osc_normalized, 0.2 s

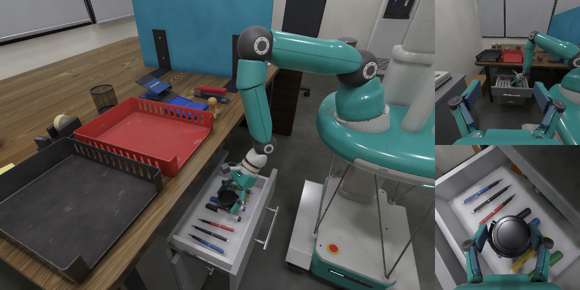R 400 -478 553, 48 -35 -80, -59 -81 0, 76. L 428 77 979, 6 -100 -7, -100 -6 -3, 96. Camera 863 -265 1184, -71 -37 -61, -43 90 -4

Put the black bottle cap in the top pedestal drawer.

[-0.006, -0.028, -0.107, 0.004, -0.009, 0.005, -0.39, 0.000, 0.000, 0.000, 0.000, 0.000, 0.000, -1.00]
